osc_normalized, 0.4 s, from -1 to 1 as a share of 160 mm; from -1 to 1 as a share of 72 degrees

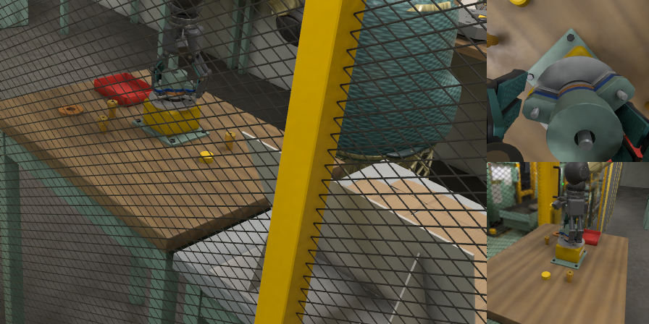R 675 -136 114, 0 0 -100, 43 -90 0, 94. Camera 1785 897 726, -71 -53 -46, -64 76 12

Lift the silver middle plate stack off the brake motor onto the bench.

[-0.005, -0.001, -0.043, 0.000, 0.000, 0.000, -0.68]
